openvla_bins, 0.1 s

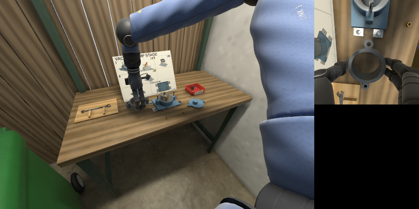R -117 -20 657, -1 78 63, 39 58 -71, 90, tips 0 -57 177, 15 55 178, -15 56 178. Base. Head -13 39. Camera 473, 0 -77 -63

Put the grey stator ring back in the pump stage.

129 115 118 128 128 128 125 128 128 128 128 128 128 128 128 128 128 128 128 128 128
